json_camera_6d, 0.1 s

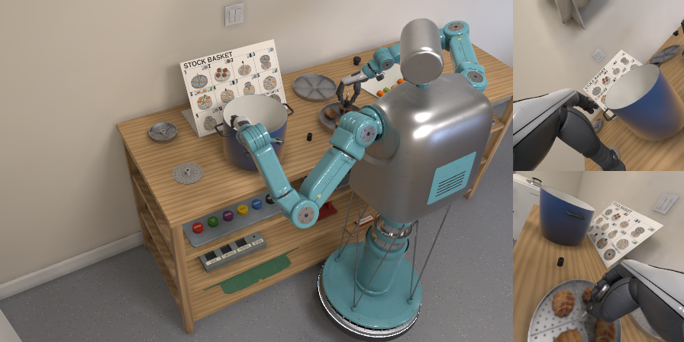R 369 -285 1981, -12 87 49, -96 -22 16, 13, tips 15 32 124, 21 59 125, 5 61 126. L -49 -103 1573, -15 44 89, 31 87 -38, 96, tips 15 12 123, 21 -106 124, 4 -106 125. Base. Camera 2128, 3 -71 -70
{"right": {"position": [0.369, -0.285, 1.981], "rotation": [-0.241, 0.450, -0.860, -0.963, -0.219, 0.156], "gripper": 0.013, "thumb": [0.015, 0.032, 0.124], "index": [0.021, 0.059, 0.125], "middle": [0.005, 0.061, 0.126]}, "left": {"position": [-0.049, -0.103, 1.573], "rotation": [0.941, -0.216, 0.260, 0.305, 0.873, -0.380], "gripper": 0.096, "thumb": [0.015, 0.012, 0.123], "index": [0.021, -0.106, 0.124], "middle": [0.004, -0.106, 0.125]}, "base": [0.000, 0.000, 0.000]}

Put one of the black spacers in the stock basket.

{"right": {"position": [0.368, -0.264, 2.001], "rotation": [-0.241, 0.451, -0.859, -0.963, -0.220, 0.155], "gripper": 0.000, "thumb": [0.015, 0.039, 0.122], "index": [0.020, 0.056, 0.124], "middle": [0.005, 0.057, 0.124]}, "left": {"position": [-0.049, -0.103, 1.573], "rotation": [0.941, -0.215, 0.260, 0.305, 0.874, -0.379], "gripper": 0.096, "thumb": [0.015, 0.012, 0.123], "index": [0.021, -0.106, 0.124], "middle": [0.004, -0.106, 0.125]}, "base": [0.000, 0.000, 0.000]}
